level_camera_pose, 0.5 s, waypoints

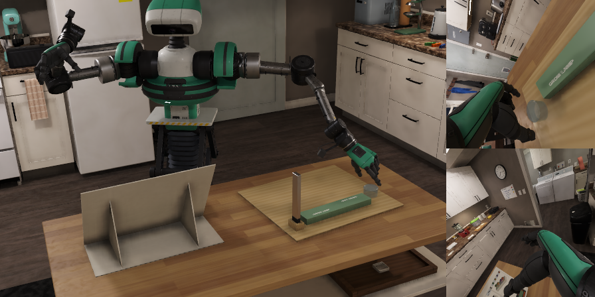R -540 442 1703, 42 53 -74, -88 2 -48, 96, tips 15 -12 123, 21 106 124, 4 106 125, -13 107 122, -28 104 102. L 497 905 1794, 40 89 23, -52 1 86, 55, tips 15 1 125, 15 -94 126, 6 -44 74, -10 -40 66, -21 -40 59. Base. Camera 983, -2 39 92, 100 4 0
R365611676542553426412502452096t500500500i500500500m500500500r500500500l500500500 L624726698540589523448501586055t500500500i500500500m500500500r500500500l500500500 B500500500

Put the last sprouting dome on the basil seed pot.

L626727699540589522448502586055
